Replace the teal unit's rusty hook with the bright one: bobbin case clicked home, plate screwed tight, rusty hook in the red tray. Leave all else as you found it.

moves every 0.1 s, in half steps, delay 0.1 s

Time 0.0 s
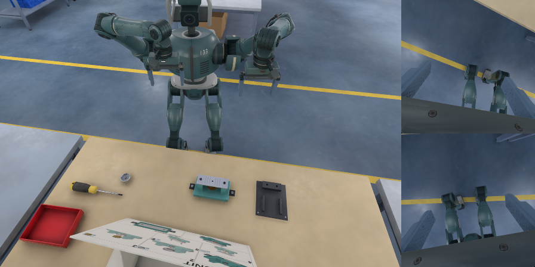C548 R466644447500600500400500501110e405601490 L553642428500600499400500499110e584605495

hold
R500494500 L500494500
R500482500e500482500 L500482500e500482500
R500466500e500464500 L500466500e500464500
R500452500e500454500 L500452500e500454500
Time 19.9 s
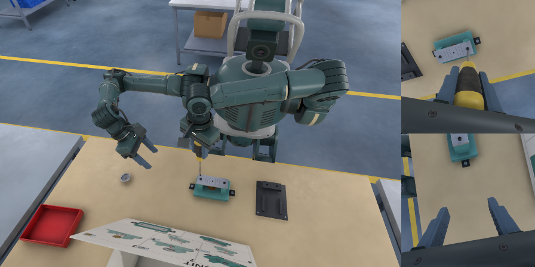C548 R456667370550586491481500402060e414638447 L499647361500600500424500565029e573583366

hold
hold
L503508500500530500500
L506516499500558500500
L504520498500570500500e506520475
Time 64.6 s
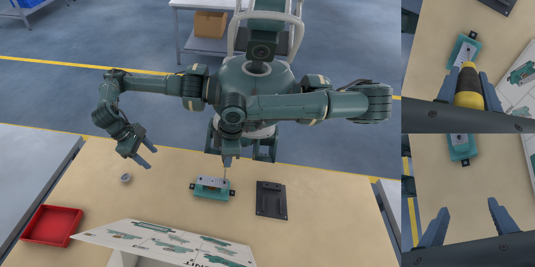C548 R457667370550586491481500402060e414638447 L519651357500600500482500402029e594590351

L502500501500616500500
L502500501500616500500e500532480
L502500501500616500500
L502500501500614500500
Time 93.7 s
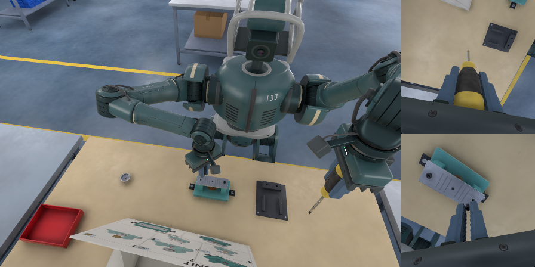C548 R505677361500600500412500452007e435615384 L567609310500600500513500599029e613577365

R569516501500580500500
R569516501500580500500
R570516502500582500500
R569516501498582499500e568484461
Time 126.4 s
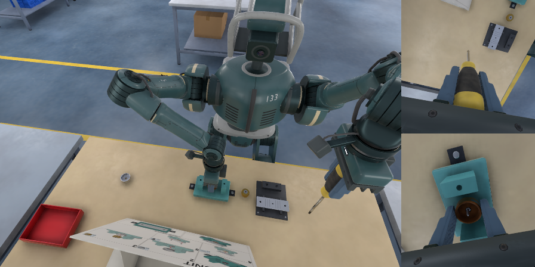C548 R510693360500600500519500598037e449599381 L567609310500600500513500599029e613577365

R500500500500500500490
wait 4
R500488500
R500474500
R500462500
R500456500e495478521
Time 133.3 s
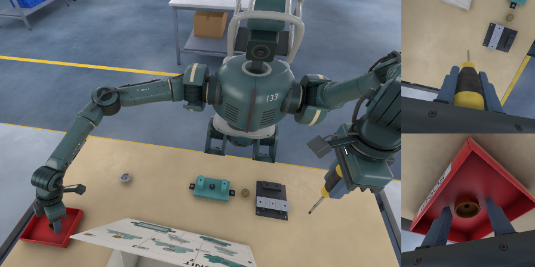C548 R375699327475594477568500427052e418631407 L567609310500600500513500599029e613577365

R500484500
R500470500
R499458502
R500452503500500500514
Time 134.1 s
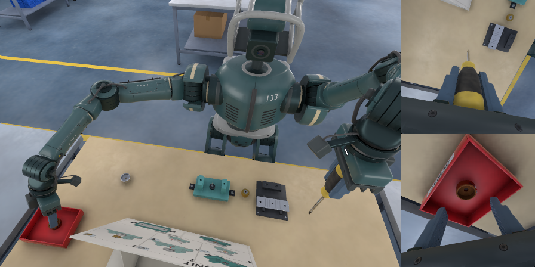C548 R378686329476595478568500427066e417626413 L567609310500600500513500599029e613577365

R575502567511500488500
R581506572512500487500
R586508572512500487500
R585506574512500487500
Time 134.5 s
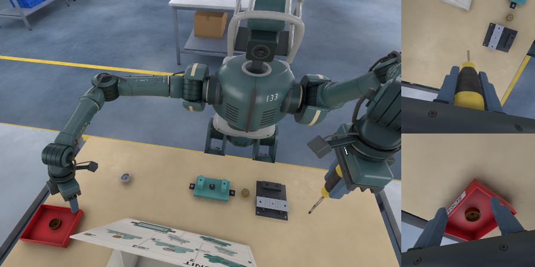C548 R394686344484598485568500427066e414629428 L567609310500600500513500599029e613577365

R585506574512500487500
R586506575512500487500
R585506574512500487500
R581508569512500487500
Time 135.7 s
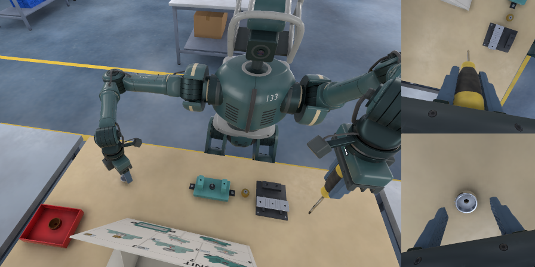C548 R426694372500600500568500426066e414638446 L567609310500600500513500599029e613577365

R498504499
R499518502
R499530502
R498536503
R498532503
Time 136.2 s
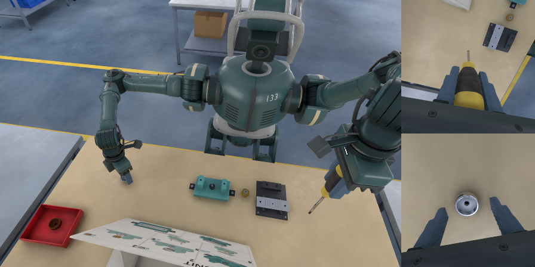C548 R425698372500600500568500426066e414638446 L567609310500600500513500599029e613577365

R499518502
R500506500
hold
hold
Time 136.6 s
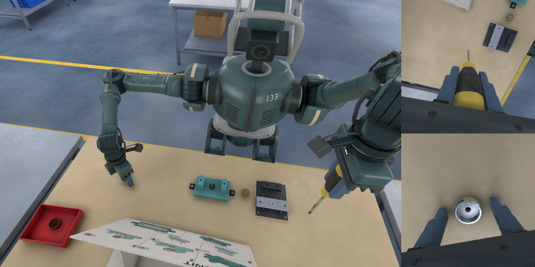C548 R425701372500600500568500426066e414638446 L567609310500600500513500599029e613577365

R500500500500500500460
R500500500500500500460
R500500500500500500460
R500500500500500500460
R500500500500500500460
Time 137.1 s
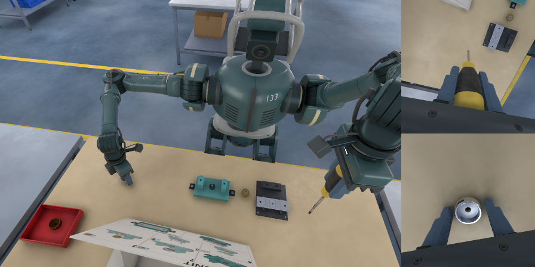C548 R425701372500600500568500426041e414638446 L567609310500600500513500599029e613577365

R500500500500500500490
R500500500500500500490
R500500500500500500490
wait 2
R500484500
R500464500
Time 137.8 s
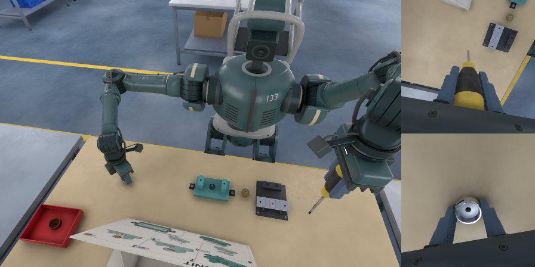C548 R425701372500600500568500426037e414638446 L567609310500600500513500599029e613577365

R503444500500496500500
R513434499500490500500
R538440495500472500500
R564456490502452501500
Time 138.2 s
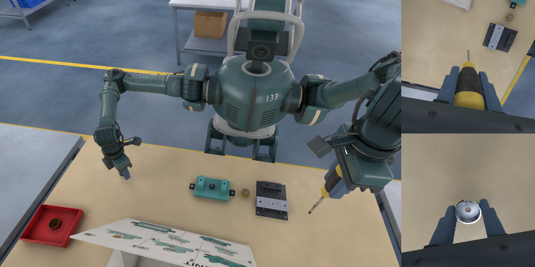C548 R427689372500600499572500430037e414637446 L567609310500600500513500599029e613577365

R587476486502436501500
R599488486500426500500
R604494487500422500500e501464441
R605494485501422498500
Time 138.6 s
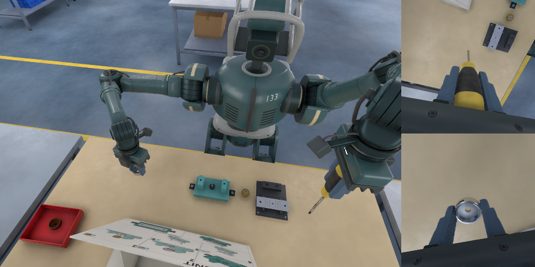C548 R446684369499600500596501472037e413632435 L567609310500600500513500599029e613577365

R605492482500420500500
R605494485500420500500
R605494485501422498500
R605494485501422498500e532456405
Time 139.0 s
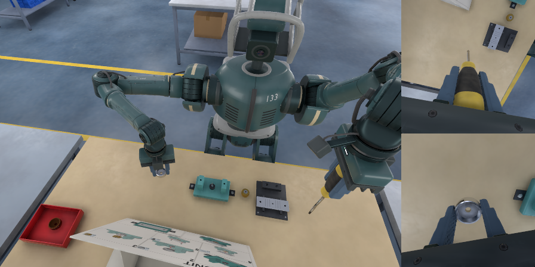C548 R466683366499600500597501524037e415625421 L567609310500600500513500599029e613577365

R606494483498420499500e541458403
R605494482498422499500e552464402
R605494482501422498500e560470400
R602494483501424498500e564478408
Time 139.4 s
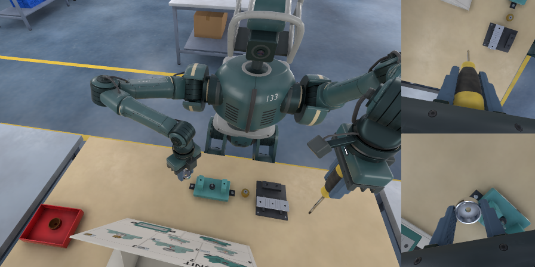C548 R491682363499600500562501578037e428614395 L567609310500600500513500599029e613577365

R588502485500434500500e558488424
R567510489498450499500e548498444
R542520493500470497500
R520526497500486500500
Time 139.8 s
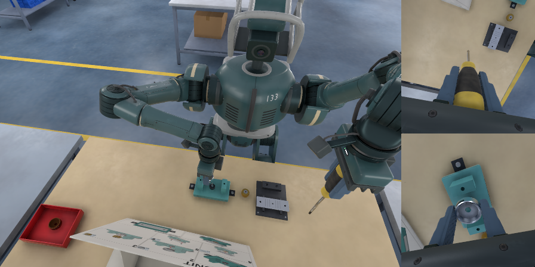C548 R508683360500600500522500597037e438613382 L567609310500600500513500599029e613577365

R507520498500496500500
hold
hold
R497498500500500500500
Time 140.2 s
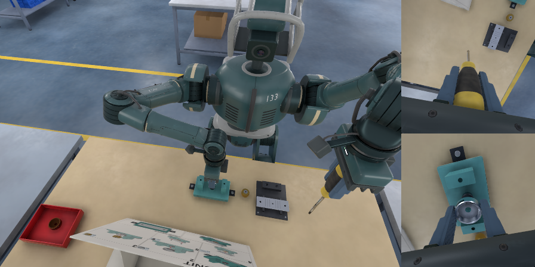C548 R510686360500600500519500598037e439615380 L567609310500600500513500599029e613577365

hold
hold
R500500500
R500504500
R500508500
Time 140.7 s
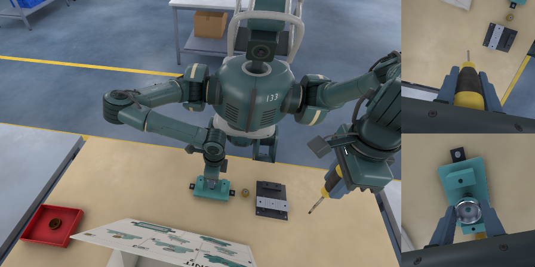C548 R510686360500600500519500598037e439615380 L567609310500600500513500599029e613577365

R500512500
R500512500
R500510500
R500510500
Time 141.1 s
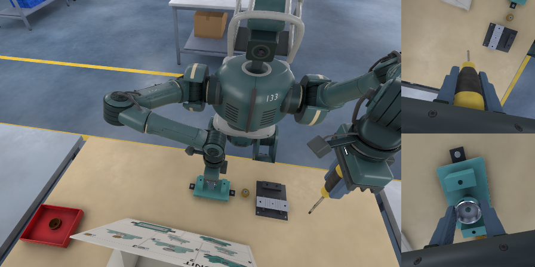C548 R510689360500600500519500598037e439616380 L567609310500600500513500599029e613577365

R500510500
R500510500
R500510500
R500510500
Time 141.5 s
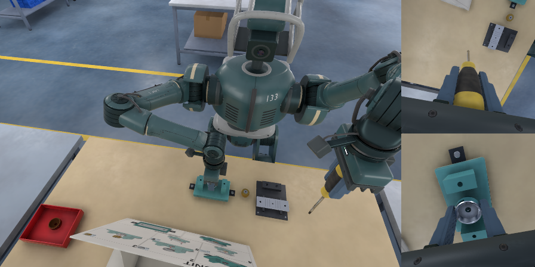C548 R510691360500600500519500598037e439617379 L567609310500600500513500599029e613577365

R500510500
R500510500
R500510500
R498510499
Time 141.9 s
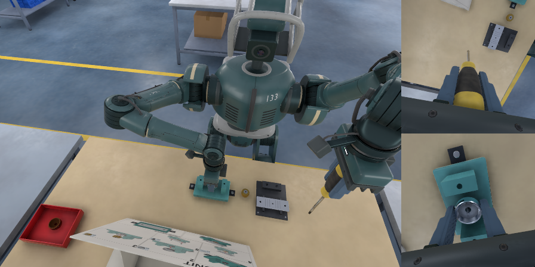C548 R510693360500600500519500598037e440618379 L567609310500600500513500599029e613577365

R498510499
R500500500
hold
hold
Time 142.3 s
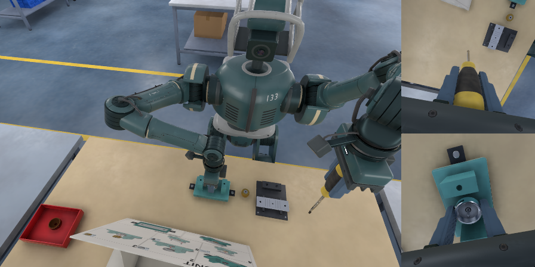C548 R510694360500600500519500598037e439619379 L567609310500600500513500599029e613577365

hold
hold
hold
R500500500500500500513
hold
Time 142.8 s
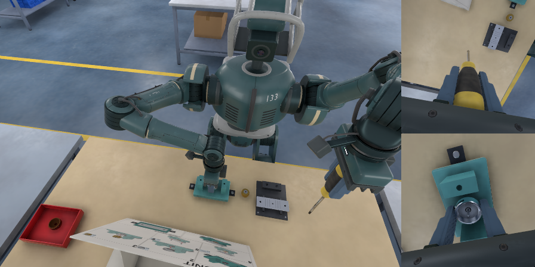C548 R510694360500600500519500598041e439619379 L567609310500600500513500599029e613577365

hold
hold
hold
R500488500
R500476500
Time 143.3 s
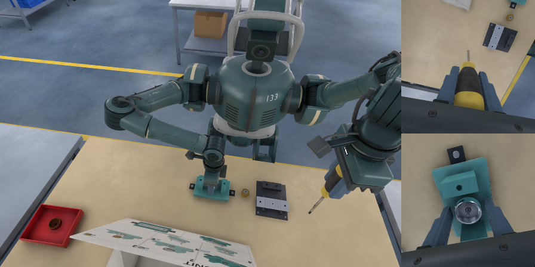C548 R510694360500600500519500598050e439618379 L567609310500600500513500599029e613577365

R500462500
R500454500500500500506
R510456500
R524466498
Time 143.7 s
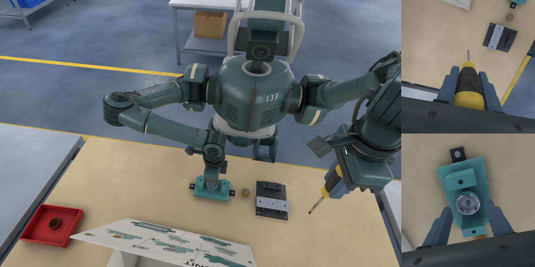C548 R510685360500600500519500598056e439614380 L567609310500600500513500599029e613577365

R553482492
R579498486
R595510485e590492442
R601514484e596494446
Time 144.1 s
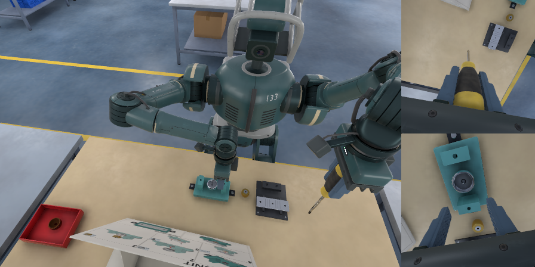C548 R523682358500600500519500598056e453612371 L567609310500600500513500599029e613577365

R587524486
R567538489
R539542494
R517538497
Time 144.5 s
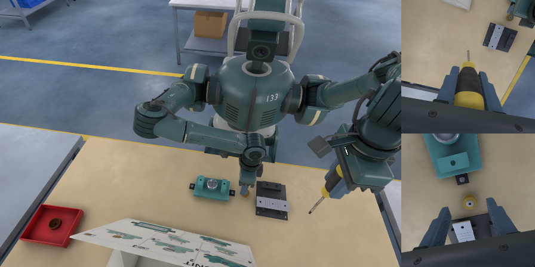C548 R540689355500600500519500598056e468615363 L567609310500600500513500599029e613577365

R503524500
R500510500
hold
hold
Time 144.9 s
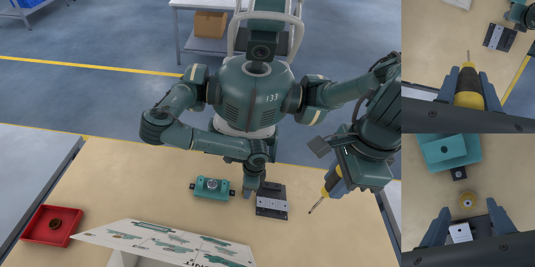C548 R541693355500600500519500598056e469617362 L567609310500600500513500599029e613577365

R498512499
R498524499
R498528499
R500524500
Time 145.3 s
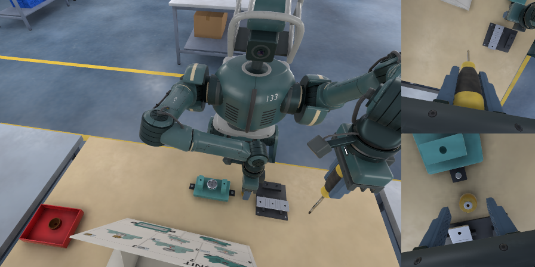C548 R541696355500600500519500598056e469619362 L567609310500600500513500599029e613577365

R499516502
hold
R500500500
hold
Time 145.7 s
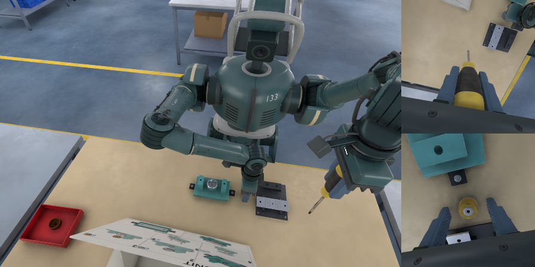C548 R540699355500600500519500598056e469620361 L567609310500600500513500599029e613577365

R500500500500500500460
R500500500500500500460
R500500500500500500460
R500500500500500500460
R500500500500500500464
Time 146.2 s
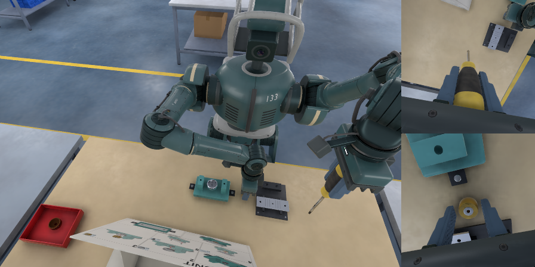C548 R540699355500600500519500598031e469620361 L567609310500600500513500599029e613577365

hold
hold
hold
R500482500
R500462500
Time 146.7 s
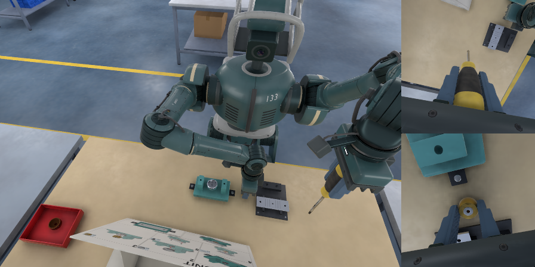C548 R540699355500600500519500598028e469619362 L567609310500600500513500599029e613577365

R496438502
R488424503
R461434506
R433454511
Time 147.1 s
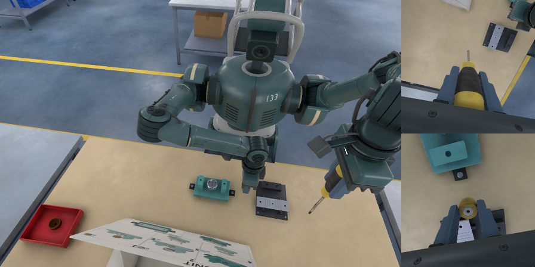C548 R538685355500600500519500598028e464613366 L567609310500600500513500599029e613577365

R409476516e416486548
R398490517e409494557
R405500515
R419508513
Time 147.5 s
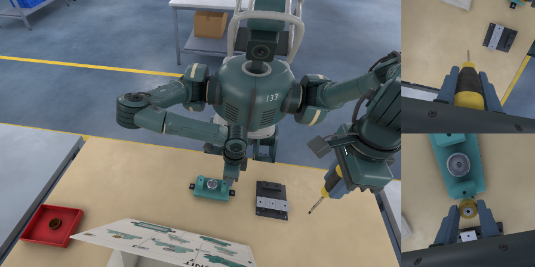C548 R519680358501600500519500598028e445612377 L567609310500600500513500599029e613577365

R450518508
R475526504
R493518500
hold
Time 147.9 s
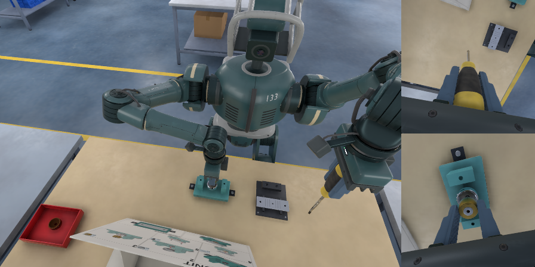C548 R510684360500600500519500598028e439615381 L567609310500600500513500599029e613577365

R500500500
hold
hold
R501504498
R503508500
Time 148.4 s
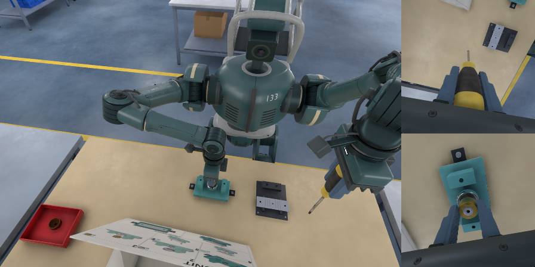C548 R510685360500600500519500598028e439615381 L567609310500600500513500599029e613577365

R503510500
R502510501
R500510500
R500510500
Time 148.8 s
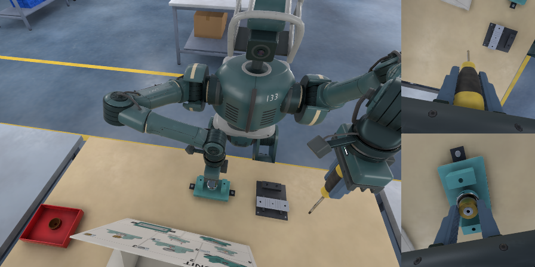C548 R510687360500600500519500598028e439616380 L567609310500600500513500599029e613577365

R500510500
R500510500
R500510500
R500510500
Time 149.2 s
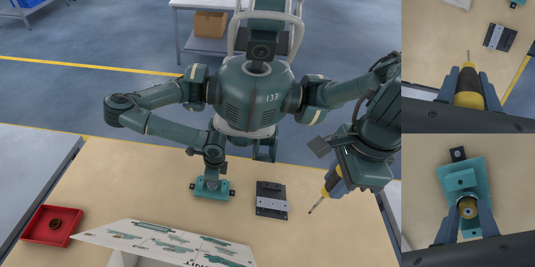C548 R510689360500600500519500598028e439617379 L567609310500600500513500599029e613577365

R500510500
R500500500
hold
hold
hold
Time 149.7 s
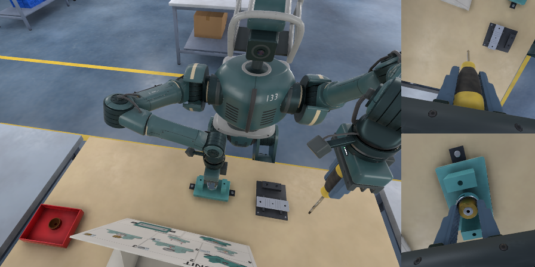C548 R510690360500600500519500598028e439617379 L567609310500600500513500599029e613577365

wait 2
R500506500
R500514500
R500520500
R500524500
R500524500
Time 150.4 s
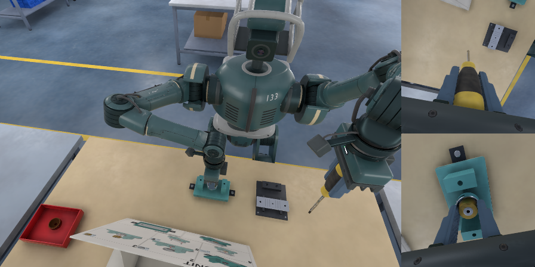C548 R510690360500600499519501598028e439618379 L567609311500600500513500599029e613577365

hold
hold
R500516500
R500508500
R500502500
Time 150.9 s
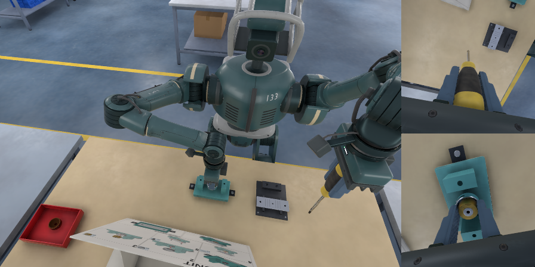C548 R510690360500600500519500598028e439618379 L567609310500600500513500599029e613577365

R500496500500500500510
R500494500
R500496500
hold
